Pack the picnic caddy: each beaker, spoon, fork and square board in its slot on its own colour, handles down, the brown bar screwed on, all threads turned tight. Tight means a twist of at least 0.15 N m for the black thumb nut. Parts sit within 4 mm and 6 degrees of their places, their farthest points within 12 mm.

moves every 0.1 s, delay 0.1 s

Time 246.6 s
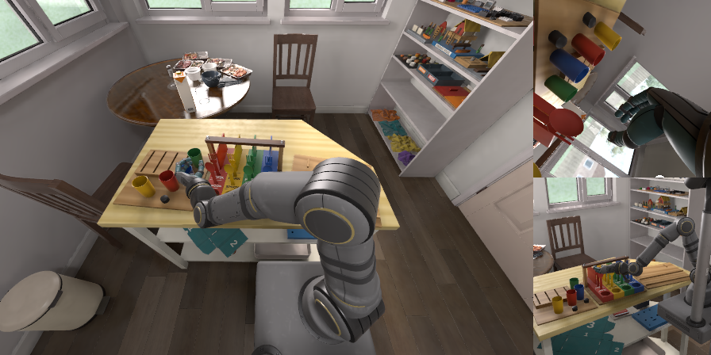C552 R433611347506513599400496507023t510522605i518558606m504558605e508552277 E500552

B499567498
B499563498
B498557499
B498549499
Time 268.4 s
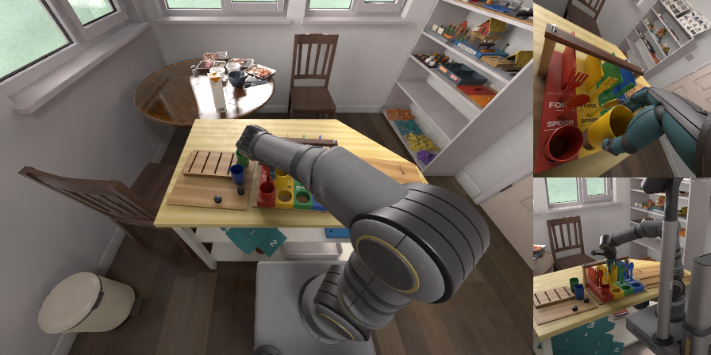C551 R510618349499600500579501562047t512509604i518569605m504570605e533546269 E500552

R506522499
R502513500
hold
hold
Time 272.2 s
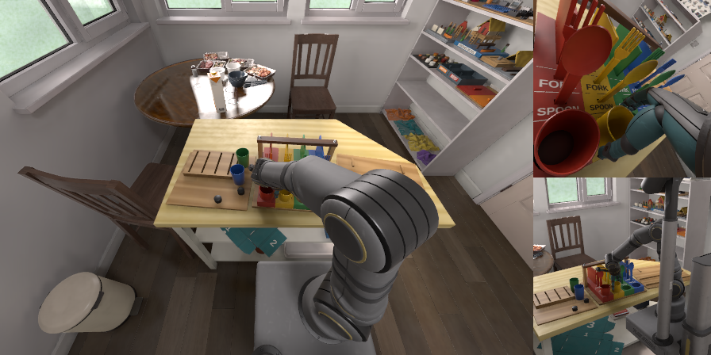C551 R514641349496600502581502558068t512499604i518580605m503580605e527547275 E500552

R500455501
R500444502
R498440504499499500500
R490445512499495499500
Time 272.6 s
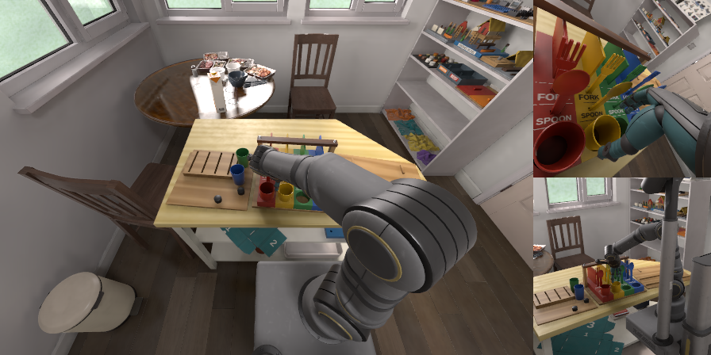C551 R514625349496600502581502558068t512499604i518580605m503580605e534546269 E500552

R480456522499490499500
R469472535500485499500
R461486545500481499500
R456497551500479499500
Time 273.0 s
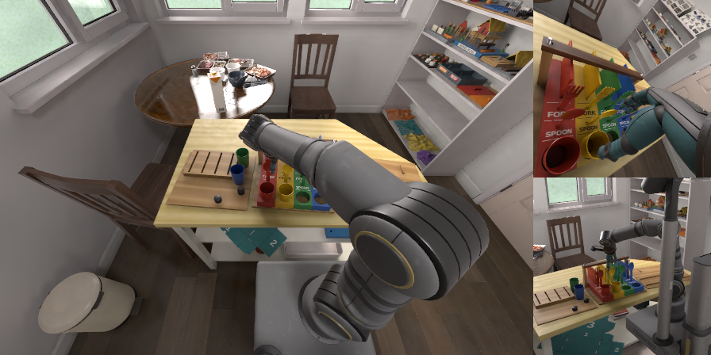C551 R508612355497600501576502565068t512499604i518580605m503580605e532546270 E500552

R454502553500478499500
R454505553501478499500
R454507553501478499500
R455511551501478499500
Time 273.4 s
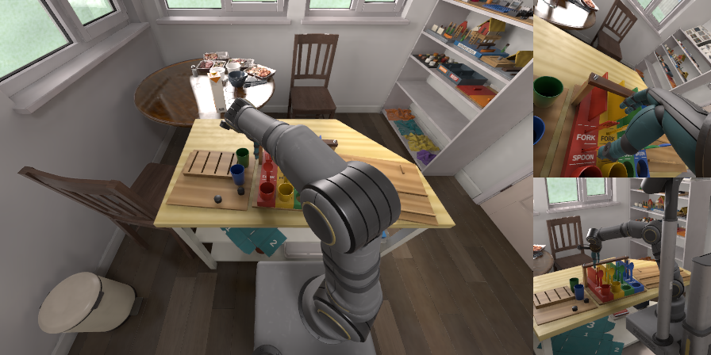C551 R493611372498600499557501582068t512499604i518580605m503580605e520551282 E500552

R458517548501479500500
R463527542501482500500
R470536535501485500500
R478537526500489500500
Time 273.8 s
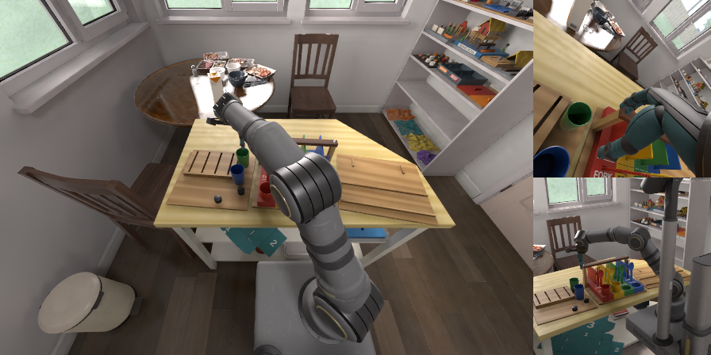C551 R479616388500600499536501593068t512499604i518580605m503580605e511560295 E500552

R485532518500492500500
R492520511
R496511506
R499504502501499501500
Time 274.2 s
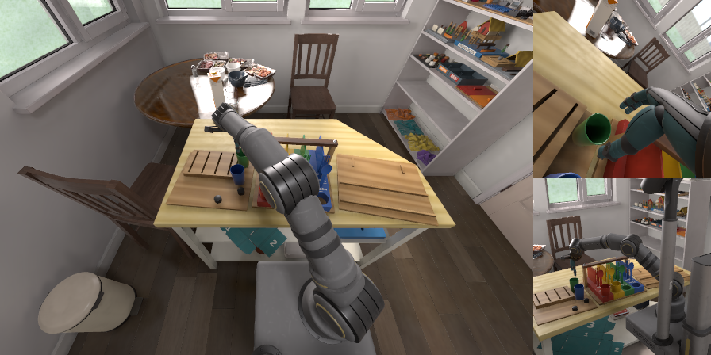C551 R472627395501600499526501597068t512499604i518580605m503580605e507568302 E500552

hold
hold
R501499500
hold
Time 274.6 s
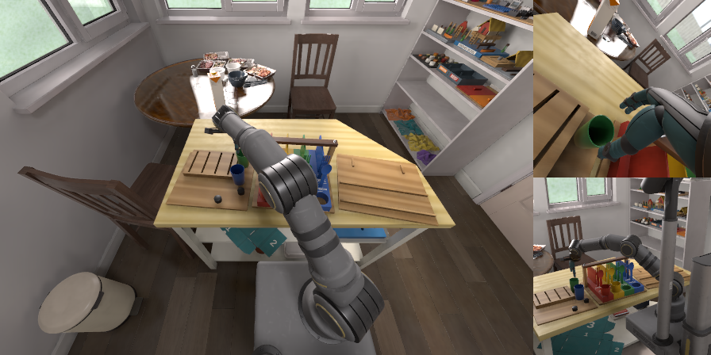C551 R472628395500600500525500597068t512499604i518580605m503580605e507569302 E500552

hold
R501506501
R500514502
R500524502
R500530502
R500530502
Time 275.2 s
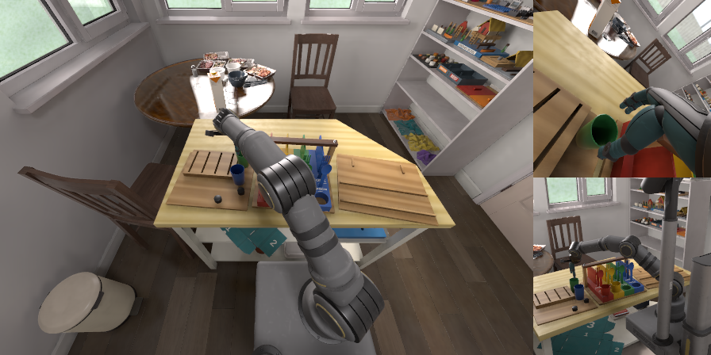C551 R471633396500600500525500597068t512499604i518580605m503580605e506571303 E500552

R501526501
R501519500
R501512500
R501506500
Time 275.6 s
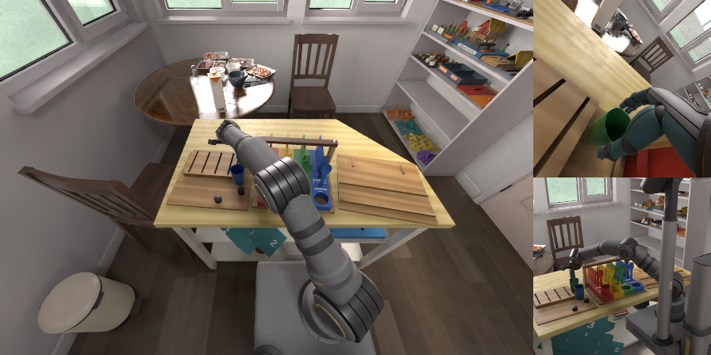C551 R471642396500600500525500597068t512499604i518580605m503580605e504573304 E500552

hold
hold
hold
Rt501503500i500498500m500497500
Rt501506500i500495500m500495500
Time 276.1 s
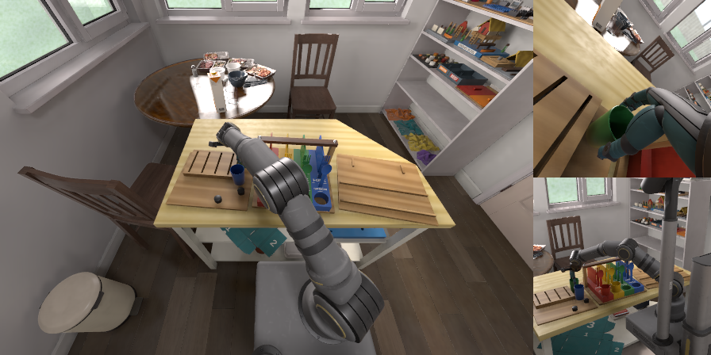C551 R471643396500600500525500597068t512499604i518580605m503580605e504573304 E500552

Rm500495500
Rt500506500i500495500m500495500
Rt500505500i500495500m500495500
Rt500505500i500495500m500495500
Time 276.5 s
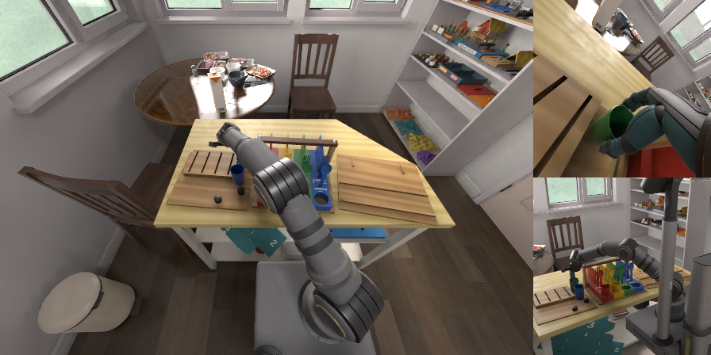C551 R471643396500600500525500597054t513506604i518573605m504573605e504573304 E500552

Rt500505500i500495500m500495500
Rt500505500i500495500m500495500
Rt499500500i499500500m499500500
Rt500505500i500498500m500499500
Rt500510500i500496500m500498500
Rt501513499i500493499m501496499
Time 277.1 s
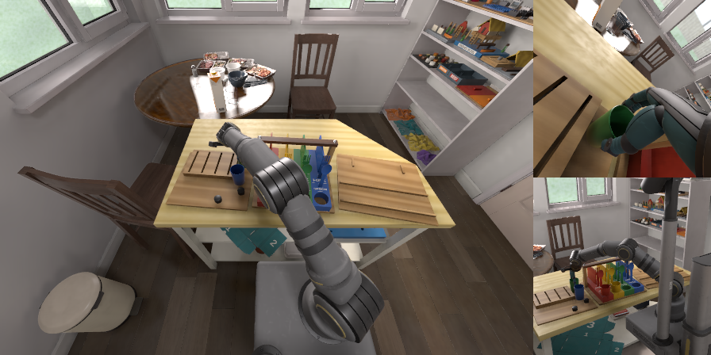C551 R471643396500600500525500597049t513508604i518570605m503570605e504573304 E500552

Rt500511499
Rt500511499i499492499m500495499
hold
hold
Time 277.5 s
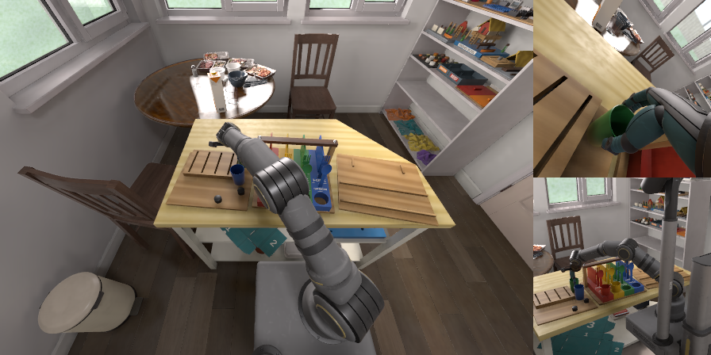C551 R471643396500600500525500597047t513510605i518569605m503570605e504573304 E500552

Ri500493500
R501498500
R501494500
R501487500
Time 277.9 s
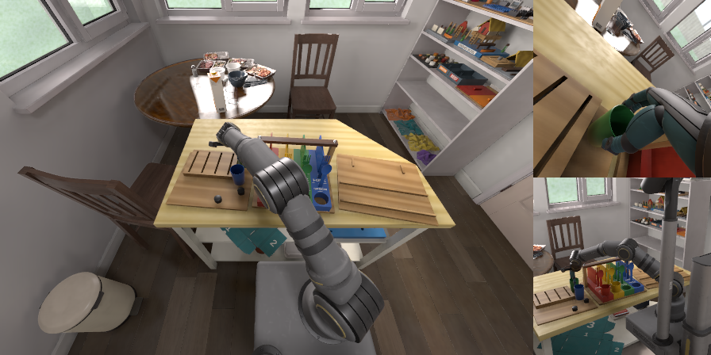C551 R471643396500600500525500597047t513510605i518569605m503570605e504573304 E500552

R501476498499501501500
R502466495498502502500
R504455487495505505500
R506449479492507509500
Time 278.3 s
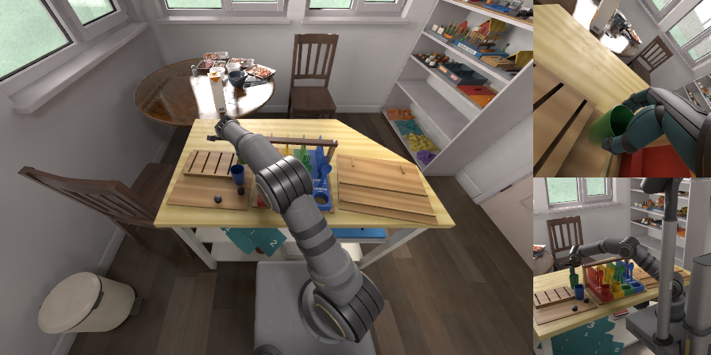C551 R471633395498600498527503596047t513510605i518569605m503570605e507569303 E500552

R508451471489509512500
R509459465487510514500
R510470460486510514500
R511477457485511515500
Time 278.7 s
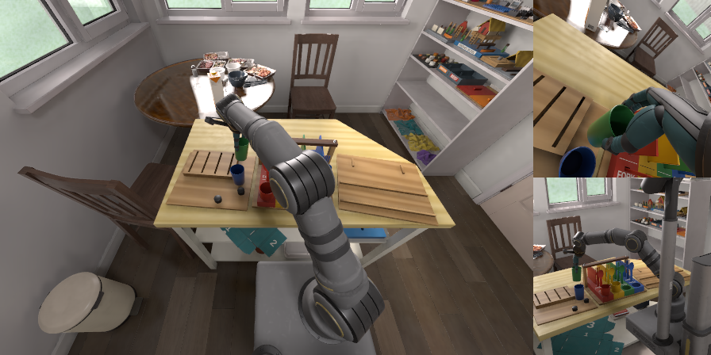C551 R473618383482597486536520591047t513510605i518569605m503570605e514561297 E500552

R516480453485511514500
R521480451485512512500
R529480451487512508500
R537481454490513503500
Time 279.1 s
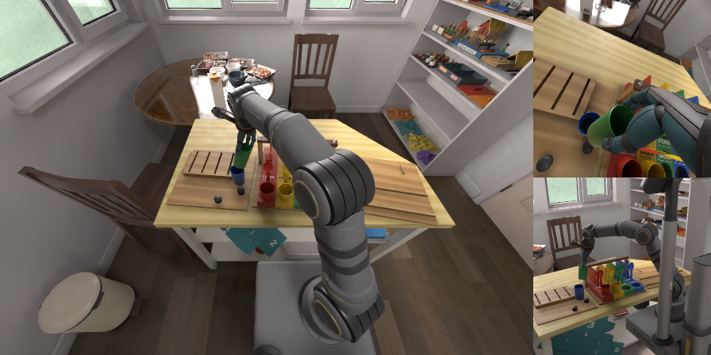C551 R478612369467591475542537583047t513510605i518569605m503570605e520554290 E500552

R546486459493513498500
R553492464496513493500
R558499470500513488500
R560504476503513484500
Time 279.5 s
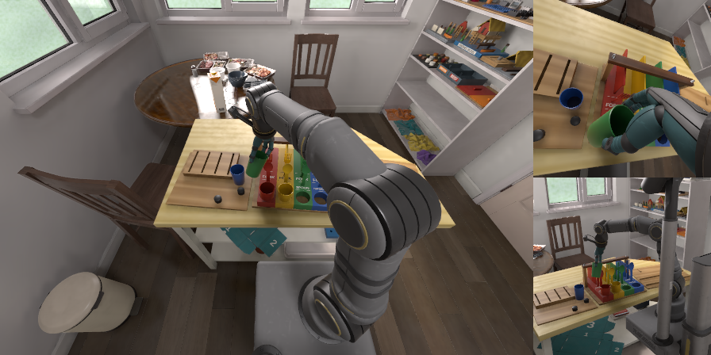C551 R492608356465590474555542573047t513510605i518569605m503570605e529548278 E500552

R561508481505513482500
R560510485507512482500
R558512488509511482500
R555515491511511482500
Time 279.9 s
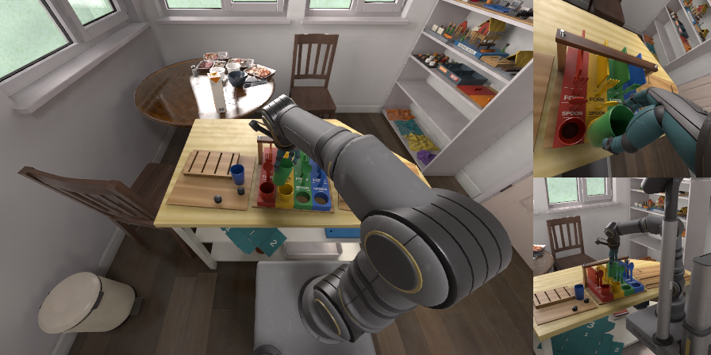C551 R515611349482597486573523565047t513510605i518569605m503570605e537545265 E500552

R548524493511510483500
R539533495510508486500
R526537497507505491500
R514535499504502495500
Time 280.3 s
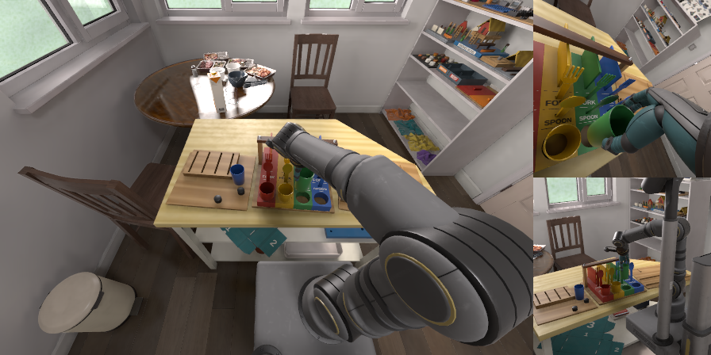C551 R529620347498600499581503558047t513510605i518569605m503570605e538545262 E500552

R506524500
R503514500
hold
hold
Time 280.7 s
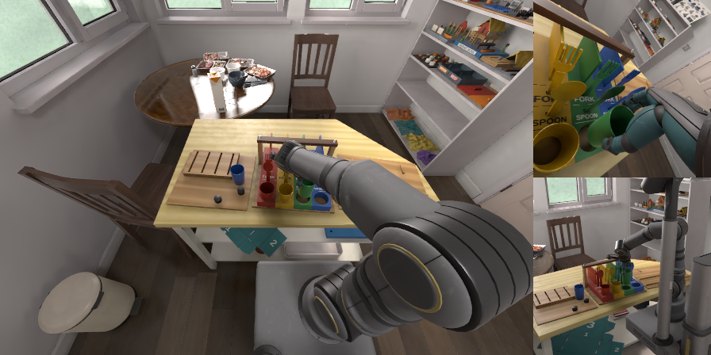C551 R531626347500600500581500558047t513510605i518569605m503570605e537545264 E500552

R500500501
hold
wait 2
R501505500
R500510500500500501500
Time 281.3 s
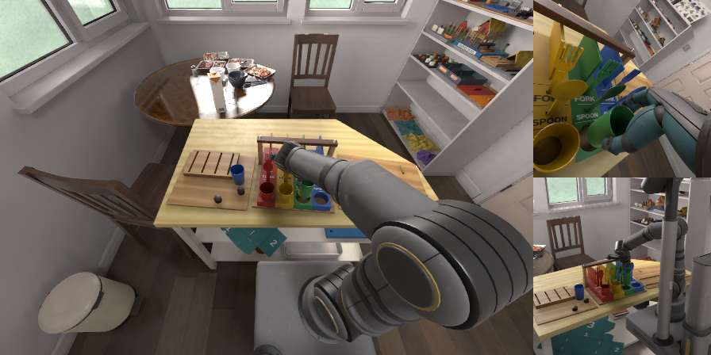C551 R531627347500600500581500558047t513510605i518569605m503570605e537545264 E500552

R500518500
R500522500500500502500
R500524500
R501523500
